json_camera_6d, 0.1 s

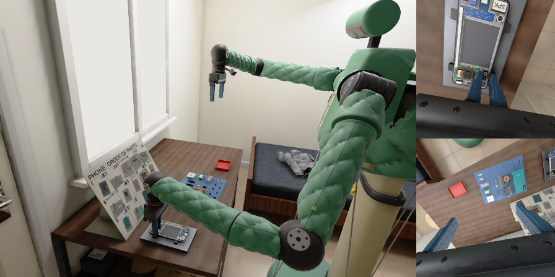R 44 -211 1158, -6 93 36, -41 31 -86, 110. L -202 356 902, -7 93 36, -27 33 -90, 14. Camera 720, 6 -93 -36
{"right": {"position": [0.044, -0.211, 1.158], "rotation": [0.912, 0.197, -0.360, -0.407, 0.307, -0.860], "gripper": 0.110}, "left": {"position": [-0.202, 0.356, 0.902], "rotation": [0.959, 0.159, -0.233, -0.274, 0.331, -0.903], "gripper": 0.014}}

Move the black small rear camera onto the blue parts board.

{"right": {"position": [0.044, -0.211, 1.158], "rotation": [0.912, 0.198, -0.360, -0.407, 0.306, -0.861], "gripper": 0.110}, "left": {"position": [-0.202, 0.360, 0.904], "rotation": [0.959, 0.159, -0.233, -0.274, 0.331, -0.903], "gripper": 0.014}}
